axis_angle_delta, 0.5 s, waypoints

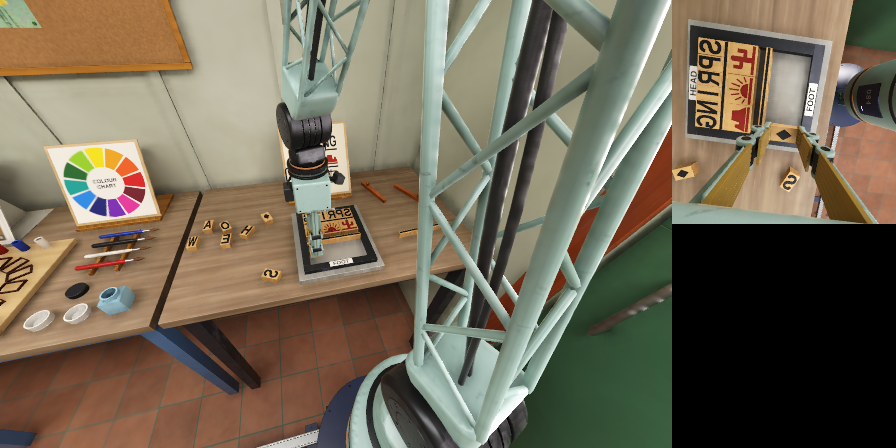R 477 1 89, 0 0 -100, -96 29 0, 49. Base. Head -29 43. Camera 52 169 584, 64 -36 -68, -49 -87 0

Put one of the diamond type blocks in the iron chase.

position: 0.0 0.1 -2.3; gripper: 3.9
base: 0.0 0.0 0.0
head: 0.1 0.0
